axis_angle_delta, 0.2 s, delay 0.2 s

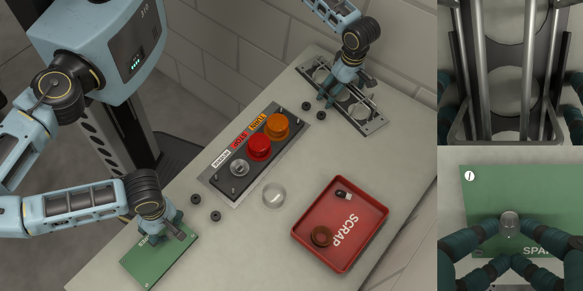R 317 -339 37, 0 0 -100, -31 -95 0, 14, tips 19 -16 131, 19 15 131, -19 6 127, -19 -6 127. L 597 232 15, 0 0 -100, -55 -84 0, 107, tips 19 62 131, 19 -62 131, -19 -62 131, -19 62 131. Base. Camera 596 -530 927, -24 44 -87, 91 40 -5

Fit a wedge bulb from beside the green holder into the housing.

right position: 0.0 0.1 0.8; gripper: 0.0; thumb: 0.0 1.0 -0.3; index: 0.0 -1.6 -0.6; middle: 0.0 -0.6 -0.3; ring: 0.0 0.6 -0.3
left position: 0.0 0.0 0.0; gripper: 10.8; thumb: 0.0 0.0 0.0; index: 0.0 0.0 0.0; middle: 0.0 0.0 0.0; ring: 0.0 -0.1 0.0
base: 0.0 0.0 0.0
